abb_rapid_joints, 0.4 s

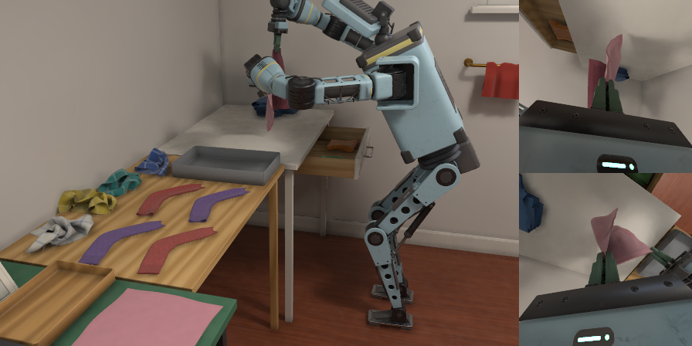R joints 142 18 -83 58 103 -109 6, 596 -141 1179, 6 6 -100, -63 78 1, 3. L joints 114 33 -76 81 121 -64 -48, 588 47 1029, 0 -77 -63, 100 0 0, 3. Torso joints 390. Base. Camera -17 2142 1489, 28 -89 -36, -96 -29 -2
T_ROB_R: MoveAbsJ [142.0,18.3,-83.0,58.5,102.9,-108.6,5.6], vmax, fine, tool0;
T_ROB_R: g_MoveTo 3.1;
T_ROB_L: MoveAbsJ [114.0,33.2,-76.3,81.3,120.8,-64.1,-48.2], vmax, fine, tool0;
T_ROB_L: g_MoveTo 2.7;
Set_torso [390.2];
Set_base [0.0,0.0,0.0];

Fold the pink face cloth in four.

T_ROB_R: MoveAbsJ [140.3,20.5,-83.5,61.9,103.6,-106.5,-8.0], vmax, fine, tool0;
T_ROB_R: g_MoveTo 2.4;
T_ROB_L: MoveAbsJ [120.7,31.8,-79.3,79.2,117.3,-72.2,-44.0], vmax, fine, tool0;
T_ROB_L: g_MoveTo 0.0;
Set_base [0.0,-0.1,0.0];
